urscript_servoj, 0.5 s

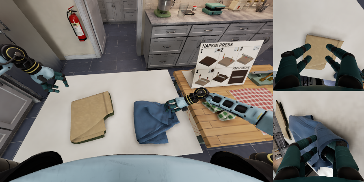R joints 40 70 -71 101 -64 52 -86, 393 -210 42, -3 68 -73, 3 -73 -68, 1, tips 19 -10 129, 19 6 128, -19 8 129, -19 -8 129. L joints 78 84 -76 96 -84 85 -43, 456 436 209, 10 -15 -98, 57 -81 18, 38, tips 19 27 131, 19 -27 131, -19 -27 131, -19 27 131. Torso joints 712. Base. Head 0 54. Camera 125 0 622, 58 0 -81, 0 -100 0
servoj([0.7056, 1.2297, -1.2358, 1.7648, -1.1114, 0.9135, -1.4976]) # right
rq_move(254) # right
set_thumb([0.019, -0.010, 0.129]) # right
set_index([0.019, 0.006, 0.128]) # right
set_middle([-0.019, 0.008, 0.129]) # right
set_ring([-0.019, -0.008, 0.129]) # right
servoj([1.3570, 1.4576, -1.3184, 1.6763, -1.4705, 1.4789, -0.7467]) # left
rq_move(167) # left
set_thumb([0.019, 0.027, 0.131]) # left
set_index([0.019, -0.027, 0.131]) # left
set_middle([-0.019, -0.027, 0.131]) # left
set_ring([-0.019, 0.027, 0.131]) # left
set_torso([0.712])
set_base([0.000, 0.000, 0.0000])
set_head([0.0002, 0.9488])

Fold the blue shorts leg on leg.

servoj([0.7925, 1.0915, -1.2110, 1.5631, -1.1091, 1.1233, -1.6101]) # right
rq_move(255) # right
set_thumb([0.019, 0.010, 0.117]) # right
set_index([0.019, -0.023, 0.108]) # right
set_middle([-0.019, -0.022, 0.108]) # right
set_ring([-0.019, 0.023, 0.107]) # right
rq_move(168) # left
set_base([0.000, 0.000, 0.0002])
set_head([-0.0022, 0.9484])
